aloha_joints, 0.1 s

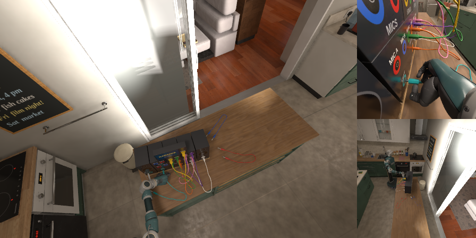R joints 80 31 -96 65 -143 67 -42, 770 -232 899, 54 17 -83, 26 -96 -3, 10, tips 18 29 106, 18 65 108, 6 43 75, -10 40 68, -21 39 60. Torso joints 686. Base. Camera 528 -599 2213, 49 23 -84, 21 -97 -14
[1.396, 0.549, -1.672, 1.135, -2.488, 1.174, -0.738, 0.11, 0.018, 0.029, 0.106, 0.018, 0.065, 0.108, 0.006, 0.043, 0.075, -0.010, 0.040, 0.068, -0.021, 0.039, 0.060, 0.686, 0.000, 0.000, 0.000]

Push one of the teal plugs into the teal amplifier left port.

[1.390, 0.561, -1.677, 1.162, -2.500, 1.210, -0.700, 0.10, 0.017, 0.030, 0.107, 0.018, 0.065, 0.107, 0.005, 0.044, 0.077, -0.011, 0.041, 0.068, -0.021, 0.039, 0.060, 0.686, 0.000, 0.000, 0.000]
